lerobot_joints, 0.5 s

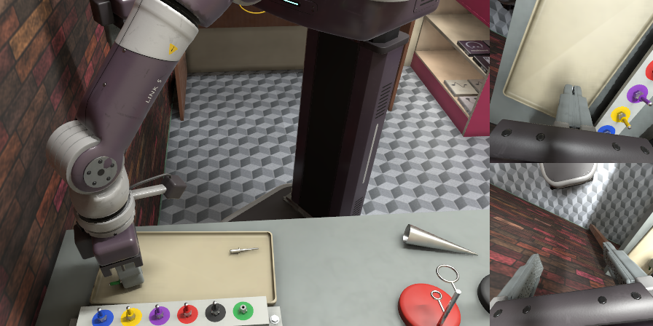R joints -23 20 35 92 0 33 23, 413 -38 196, 0 0 -100, 0 100 0, 94. L joints 3 89 -10 55 -1 49 -22, 589 223 23, -5 1 -100, 34 94 -1, 2. Torso joints 771. Camera 698 606 542, -49 -59 -65, -77 64 0
{"right_j1.pos": -23.3, "right_j2.pos": 19.9, "right_j3.pos": 34.5, "right_j4.pos": 92.1, "right_j5.pos": -0.1, "right_j6.pos": 33.4, "right_j7.pos": 23.4, "right_grip.pos": 100, "left_j1.pos": 3.3, "left_j2.pos": 89.1, "left_j3.pos": -9.8, "left_j4.pos": 54.9, "left_j5.pos": -1.3, "left_j6.pos": 48.7, "left_j7.pos": -22.5, "left_grip.pos": 2, "t1.pos": 771.0}

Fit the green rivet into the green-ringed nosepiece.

{"right_j1.pos": -23.3, "right_j2.pos": 19.9, "right_j3.pos": 34.5, "right_j4.pos": 92.1, "right_j5.pos": -0.1, "right_j6.pos": 33.4, "right_j7.pos": 23.4, "right_grip.pos": 100, "left_j1.pos": 3.2, "left_j2.pos": 88.4, "left_j3.pos": -9.2, "left_j4.pos": 55.0, "left_j5.pos": -0.6, "left_j6.pos": 48.6, "left_j7.pos": -4.0, "left_grip.pos": 0, "t1.pos": 771.0}
